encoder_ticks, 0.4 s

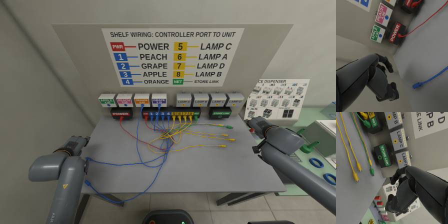R joints -31 66 5 128 6 -47 27, 475 -470 141, 26 -53 -81, 96 21 17, 16, tips 17 24 108, 26 69 109, 6 43 74, -13 40 66. L joints -28 12 6 138 -3 -60 -12, 409 422 102, 20 46 -87, -98 8 -18, 16, tips 17 -24 108, 26 -69 109, 6 -44 74, -13 -40 67. Torso joints 704. Base. Camera 132 -2 622, 71 -2 -70, -3 -100 0
1693,2801,2099,3503,2121,1508,2358,16,17,24,108,26,69,109,6,43,74,-13,40,66,1724,2188,2114,3618,2012,1367,1912,16,17,-24,108,26,-69,109,6,-44,74,-13,-40,67,704,0,0,2048

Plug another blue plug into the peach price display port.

1693,2801,2100,3503,2122,1508,2358,16,17,24,108,26,69,109,6,44,74,-13,40,66,1721,2195,2114,3618,2003,1356,1939,16,18,-24,108,26,-69,109,6,-44,74,-13,-40,67,703,0,0,2048
